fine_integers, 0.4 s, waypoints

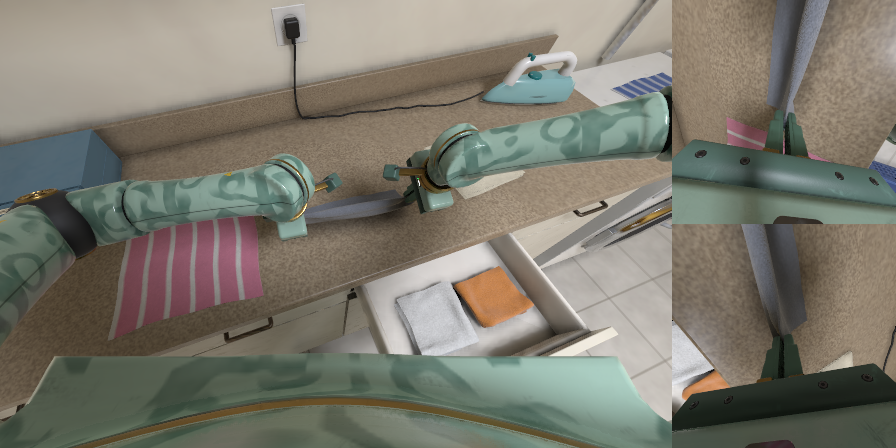R 476 -167 983, 37 10 -93, 90 22 38, 4. L 417 92 984, 37 8 -92, -90 -21 -38, 5. Base. Head 0 58. Camera 105 0 1460, 53 0 -85, 0 -100 0
47644,-16691,98310,17772,22584,4527,378,41668,9213,98426,-22103,17460,-3514,469,0,0,0,-5,10133

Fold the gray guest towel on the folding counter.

45482,-17157,96239,17415,22102,5407,0,39548,8645,96359,-21506,17020,-4087,0,-2,0,4,-10,10131
